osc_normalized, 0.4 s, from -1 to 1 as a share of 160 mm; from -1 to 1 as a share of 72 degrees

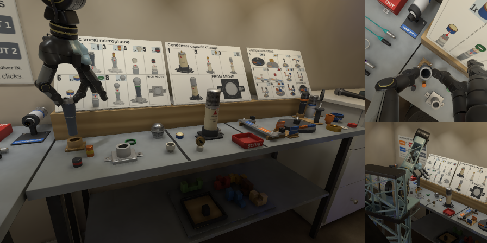R 848 282 171, 30 5 -95, 24 -97 3, 24, tips 0 -26 175, 30 103 173, 0 21 177, -30 103 173. Camera 208 376 293, 71 -62 -33, -65 -76 3

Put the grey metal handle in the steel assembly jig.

[-0.155, -0.098, 0.048, 0.000, 0.000, 0.007, 0.88, 0.000, 0.002, -0.006, 0.000, -0.023, 0.008, 0.000, 0.000, 0.000, 0.000, -0.023, 0.008]
